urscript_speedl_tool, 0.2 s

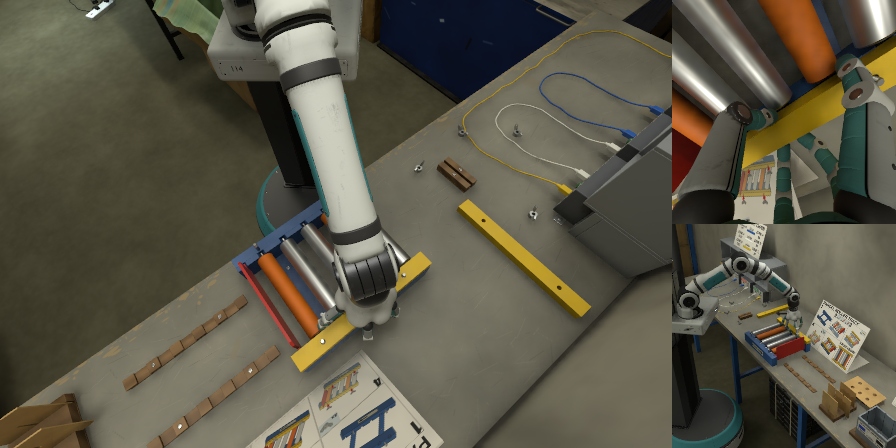R 17 637 119, 2 100 -2, 61 -3 -79, 33, tips 0 -25 146, 89 -29 145, 15 20 146, -15 20 146, -89 -29 145. Camera 721, -6 90 44, 100 7 0

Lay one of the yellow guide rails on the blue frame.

speedl(in_tool([0.001, -0.003, -0.007, 0.00, 0.00, 0.00]), a=5)
rq_move(200)
set_thumb([0.000, -0.045, 0.020])
set_index([0.000, 0.000, 0.000])
set_middle([0.013, 0.031, 0.013])
set_ring([-0.010, 0.028, 0.012])
set_little([0.000, 0.000, 0.000])
